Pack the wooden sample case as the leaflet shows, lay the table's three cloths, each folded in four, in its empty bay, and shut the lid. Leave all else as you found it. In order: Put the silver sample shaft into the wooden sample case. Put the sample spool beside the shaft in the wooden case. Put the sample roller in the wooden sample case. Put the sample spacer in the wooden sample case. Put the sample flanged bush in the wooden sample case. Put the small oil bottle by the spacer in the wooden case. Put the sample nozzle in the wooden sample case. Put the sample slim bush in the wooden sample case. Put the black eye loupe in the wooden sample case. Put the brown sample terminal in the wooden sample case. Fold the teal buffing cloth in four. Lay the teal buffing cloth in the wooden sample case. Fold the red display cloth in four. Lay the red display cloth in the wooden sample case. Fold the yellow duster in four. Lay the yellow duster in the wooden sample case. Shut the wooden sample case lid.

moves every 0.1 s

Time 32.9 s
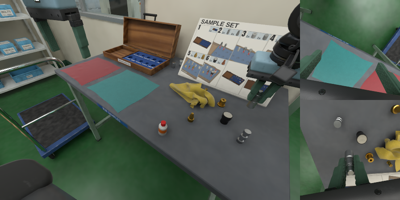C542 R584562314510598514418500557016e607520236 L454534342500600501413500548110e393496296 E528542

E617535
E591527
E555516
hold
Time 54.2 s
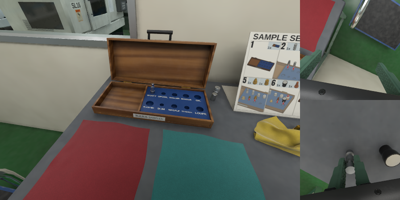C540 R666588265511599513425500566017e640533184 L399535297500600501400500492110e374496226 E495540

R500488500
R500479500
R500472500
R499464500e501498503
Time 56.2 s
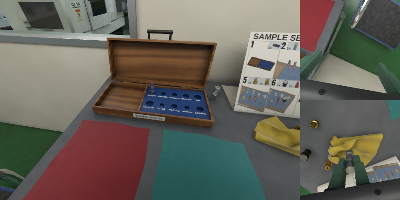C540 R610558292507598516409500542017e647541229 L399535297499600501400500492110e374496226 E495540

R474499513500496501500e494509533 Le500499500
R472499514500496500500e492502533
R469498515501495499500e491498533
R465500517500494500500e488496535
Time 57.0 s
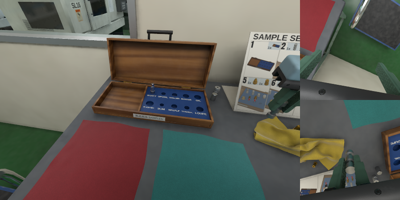C540 R582558307505598517404501528017e635540261 L399535297499600501400500492110e374496226 E495540

R457500525500493501500e476478530 Le500500499
R458501527500493500500e475476527
R459501528501493500500e473479526
R460501529501494500500e470485527
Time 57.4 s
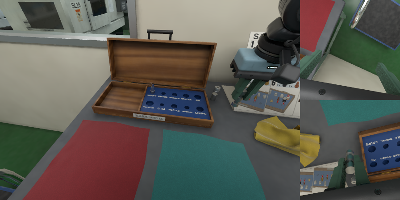C540 R564558318504598517402501518017e624530273 L399535297499600501400500492110e374496226 E495540

R461502530500494501500
R461503531500494501500
R462504531500495500500
R462504532500494500500
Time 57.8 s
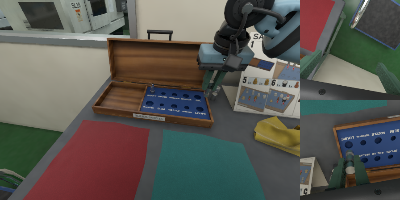C540 R545559333502599517400501509017e609528285 L399535297499600501400499492110e374496226 E495540

R463504533500494501500
R464505534500494501500
R464505534500494500500
R463505534500494500500
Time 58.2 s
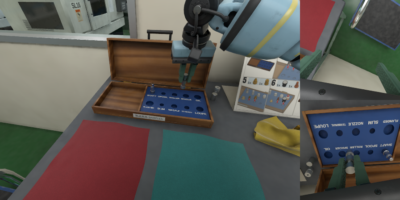C540 R530561348501599516400501500017e591528294 L399535297499600501400499492110e374496226 E495540

R464505533501495500500
R468510529501495501500
R476519523500496501500
R485527516
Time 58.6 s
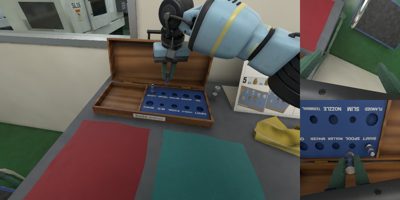C540 R517566359499599516400500494017e573529299 L399535297499600501400500492110e374496226 E495540

R492530509
R497526504
R499520502
R500513501
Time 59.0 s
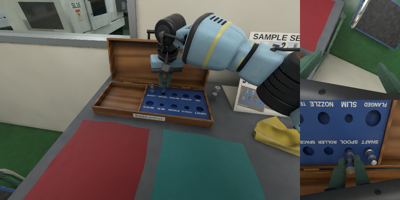C540 R516576361499599516400500494017e570535300 L399535297499600501400500492110e374496226 E495540

hold
hold
hold
R501500501
R501502502
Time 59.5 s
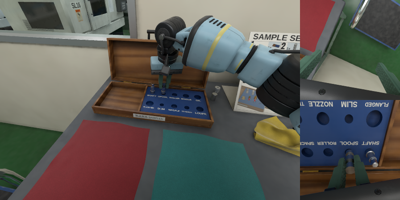C540 R516577361499599516400500494017e571536300 L399535297500600501400500492110e374496226 E495540

R501502502
R501502501
R501501501
hold
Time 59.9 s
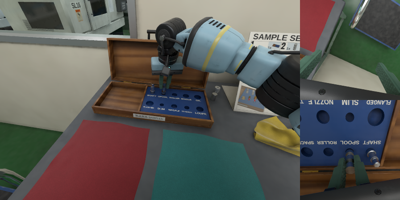C540 R517578362499599516400500494017e571536300 L399535297500600501400500492110e374496226 E495540

hold
hold
R500500499
hold
R500501499
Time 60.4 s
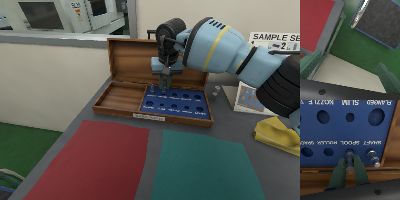C540 R517578362499599516400500494017e571536300 L399535297500600501400500492110e374496226 E495540

R500502500
R500503500
R500504500
R500504500
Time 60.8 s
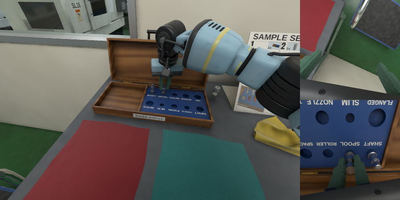C540 R517580362499599516400500494017e571537300 L399535297500600501400500492110e374496226 E495540

R500504500
R500503500
R500503500
R500503500
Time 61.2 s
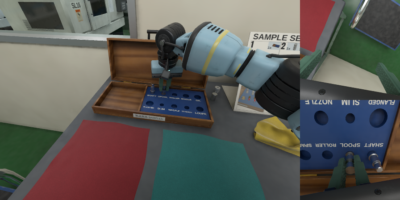C540 R517581362499599516400500494017e571538300 L399535297500600501400500492110e374496226 E495540

hold
R500501500
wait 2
E502499
E516493
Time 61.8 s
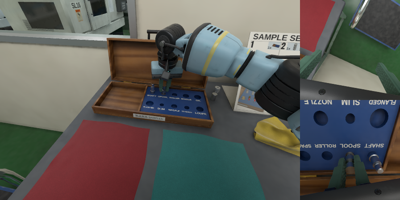C540 R517582362499599516400500494017e571538300 L399535297500600501400500492110e374496226 E495540

E544482
E578467
E609454
E631445
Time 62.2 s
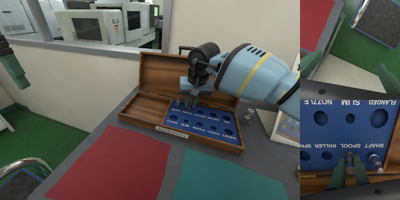C534 R551584352503599516402500521017e588540278 L421538321500600501402500519110e378499258 E510534

E641441
E638443
E620450
E591462
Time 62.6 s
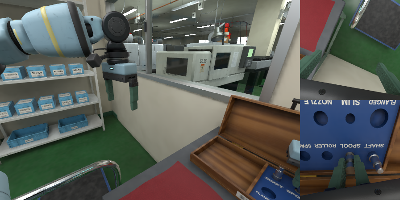C521 R606589310511599512425500567017e601545227 L478542347500600501424500565110e409503315 E540521

E555477
hold
hold
hold
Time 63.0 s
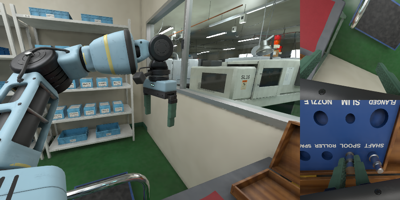C515 R623591281514599509444500583017e597547202 L508545349500600501443500582110e433506335 E555515

hold
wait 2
E498501
E484507
E457518
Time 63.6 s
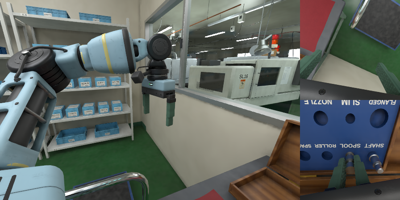C516 R622591285513599510442500581017e598547205 L504544349500600501440500580110e430505333 E553516

E423532
E391545
E369555
E359559
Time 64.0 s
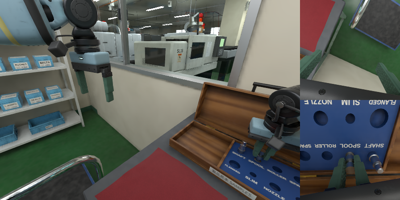C527 R584587332508599515412500547017e598543251 L450540339500600501411500546110e391501291 E527527

E362557
E380550
E409538
E445523
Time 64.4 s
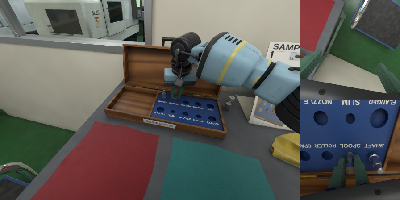C539 R524582361500599516400500500017e575538295 L403536303500600501400500498110e374497233 E498539

hold
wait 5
R500501500500500500512
hold
hold
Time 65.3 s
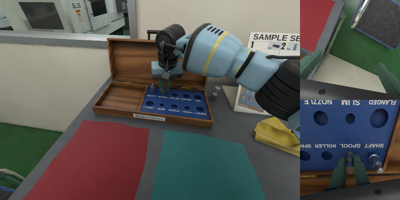C540 R517582362499599516400500494017e571538300 L399535297500600501400500492110e374496226 E495540

hold
hold
hold
hold
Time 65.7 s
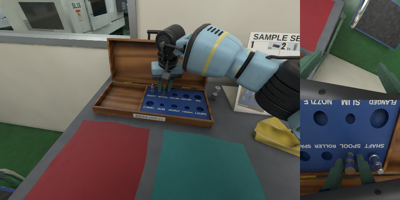C540 R517582362499599516400500494029e571538300 L399535297500600501400500492110e374496226 E495540

hold
hold
R500494500
R500488500
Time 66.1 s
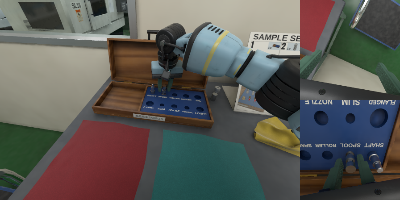C540 R517581362499599516400500494029e571538300 L399535297500600501400500492110e374496226 E495540

R500480500
R500474499
R504469499
R510468498500500500503
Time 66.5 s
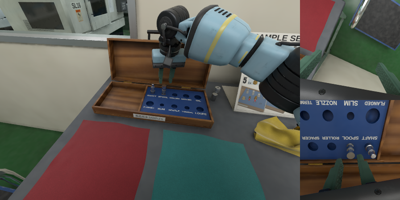C540 R517571362499599516400500494029e571532299 L399535297500600501400500492110e374496226 E495540

R521475496501503500500
R532485494502505499500
R541493493503506499500
R545498491503507500500e546499489
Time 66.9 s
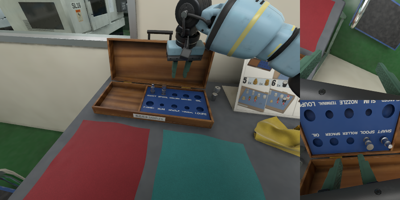C540 R532563359501598520400501501032e582529297 L399535297500600501400500492110e374496226 E495540

R547500490502507500500e545500487
R548500490502507500504e543502485
R548501491502507500500e540504484
R546502492502506500500e537504482 Le499503501
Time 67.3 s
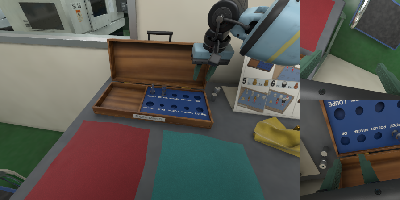C540 R552564354503597523401500512036e601531291 L399536298500600501400500492110e374496226 E495540

R543508494502506499500
R538513497501505499500
R530517500501503500500
R523519502501502500500
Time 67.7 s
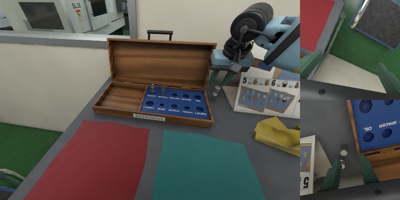C540 R567570353505597525402500518036e613533284 L399535297500600501400500492110e374497226 E495540

R516516502
R511511502500501500500
R506505501500501500500
hold
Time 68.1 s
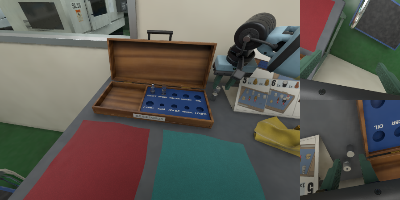C540 R571573354505597526402500519036e616536282 L399535297500600501400500492110e374497226 E495540

hold
R499500500
hold
hold
R500502502
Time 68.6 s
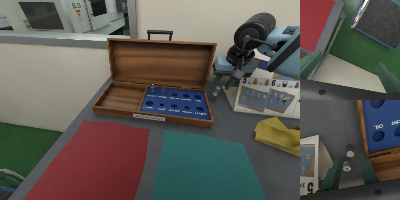C540 R571573354505597526402500519036e616536282 L399535297500600501400500492110e374497226 E495540

R501505503
R501508505
R502511507
R502515510
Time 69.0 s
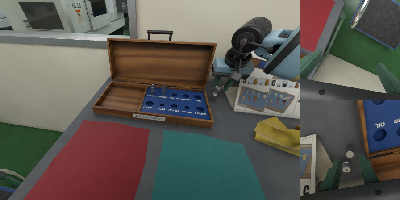C540 R571576355505597526402500519036e615537283 L399535297500600501400500492110e374497226 E495540

R502518511500501500500
R501519509
R501520505
R501518503
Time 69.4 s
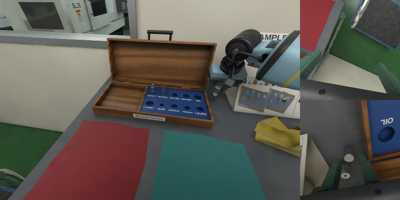C540 R572585360505597525402500520036e614541284 L399535297500600501400500492110e374497226 E495540

R501515501
R500511500
R500507500
R500504500
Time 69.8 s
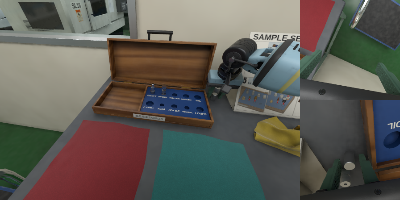C540 R572589360505597525402500520036e614543284 L399535297500600501400500492110e374497226 E495540

hold
hold
hold
R500500500500500500494
hold
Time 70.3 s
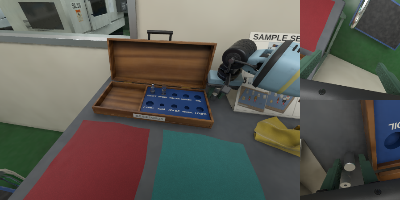C540 R572590360505597526402500520030e614543284 L399535297500600501400500492110e374497226 E495540

R500500500500500500494
R500500500500500500494
hold
R500500500500500500494
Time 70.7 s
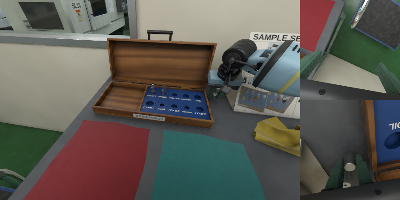C540 R572590360505597526402500520021e614543284 L399535297500600501400500492110e374497226 E495540

hold
R500500500500500500494
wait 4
R500495499
R500490498
R499483498
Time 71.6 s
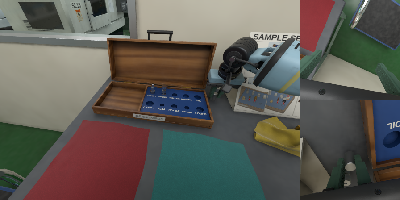C540 R572588360505597526402500520021e614542284 L399535297500600501400500492110e374497226 E495540

R499479497
R497473496
R494471495e497484501
R487474496500498500500
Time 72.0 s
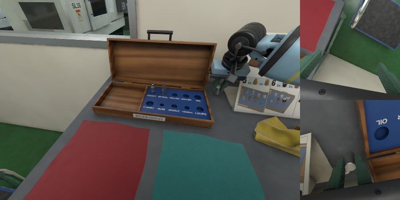C540 R571577358505597526402500520021e614537284 L399535297499600501400500492110e374497226 E495540

R479481497500496500500
R471488500500495500500
R465494501500494500500
R462497501500493500500
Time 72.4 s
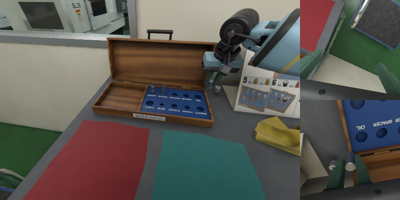C540 R560571357504597526401500513021e608534287 L399535297499600501400500492110e374496226 E495540

R461497501500493500500
R461498502500493500500
R461498502500493500500
R461498501500493500500
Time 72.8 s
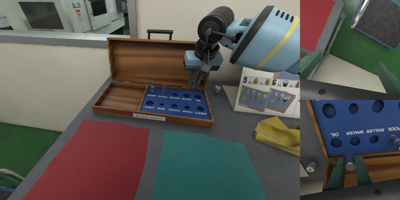C540 R543570358501597526400501502021e597533293 L399535297499600501400499492110e374496226 E495540

R462499501500494501500
R468504501501495501500
R477511502501496500500
R488517502500497500500
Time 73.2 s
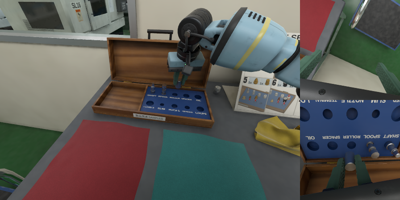C540 R530572359499596526400500495021e588534296 L399535297499600501400500492110e374496226 E495540

R495519502
R499516502500500500500
R500511501
R500505500
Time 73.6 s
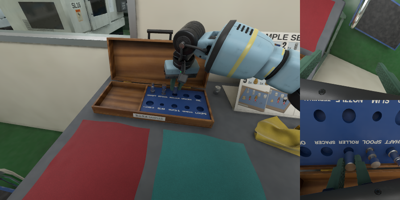C540 R528578360499597526400500494021e587537297 L399535297499600501400500492110e374496226 E495540

R501502500
hold
hold
R500501499
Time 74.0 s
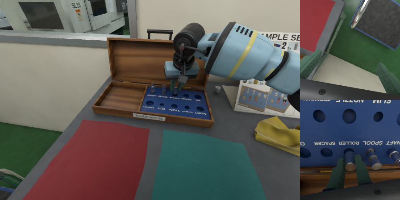C540 R528580360499597526400500494021e587537297 L399535297500600501400500492110e374496226 E495540

R501502499
R501503499
R501503500
hold
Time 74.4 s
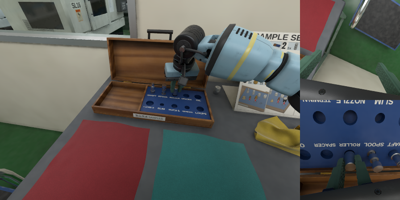C540 R529581360499597526400500494021e588538297 L399535297500600501400500492110e374496226 E495540

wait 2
R500500499
R501500499
R501501499
R500501500
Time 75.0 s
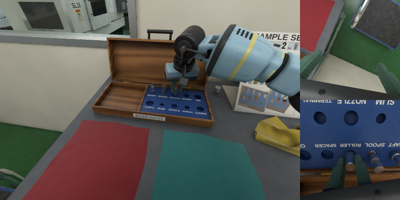C540 R529581359499597526400500494021e588538297 L399535297500600501400500492110e374496226 E495540

R500502500
R500503500
R500504500
R500504500
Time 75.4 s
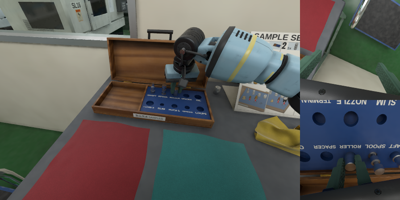C540 R529582359498597526400500494021e588539297 L399535297500600501400500492110e374496226 E495540

R500503500
R500503500
R500503500
hold
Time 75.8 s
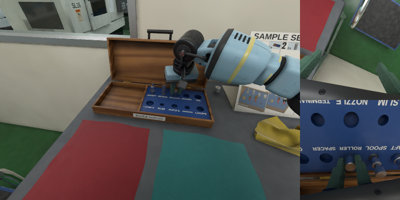C540 R529584359498597526400500494021e588539297 L399535297500600501400500492110e374496226 E495540

R500501500
hold
hold
R500500500
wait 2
R500500500500500500510
